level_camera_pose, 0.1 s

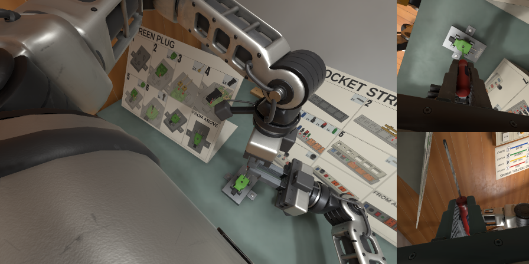R 131 393 199, -88 -16 44, -45 1 -89, 15. L 124 361 202, 0 100 0, 45 -1 89, 17. Base. Head 46 53. Camera 1331, 0 80 61, 100 0 0
R533598300412484544455501411015 L531590301500600500545499589017 B500500500 E500500

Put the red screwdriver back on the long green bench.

R533598300412484544456501410000 L531590301500600501545499589000
